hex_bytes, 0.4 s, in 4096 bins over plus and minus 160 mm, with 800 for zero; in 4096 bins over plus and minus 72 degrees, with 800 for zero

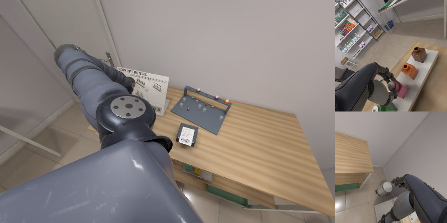R 468 200 -326, 0 100 0, 89 0 46, 96, tips 15 -12 123, 21 106 124, 4 106 125, -13 107 122, -28 104 102. L -305 613 489, 0 100 0, 62 0 79, 20, tips 16 -30 124, 24 -65 125, 6 -65 125, -10 -43 55, -22 -42 51. Base. Head 63 51. Camera 725, 0 77 63, 100 0 0

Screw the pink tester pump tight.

8008008008008008000008008008008008008008008008008008008008008008008007FF8097FF7FDD15F28800800800800800800800800800800800800800800800800800800800800
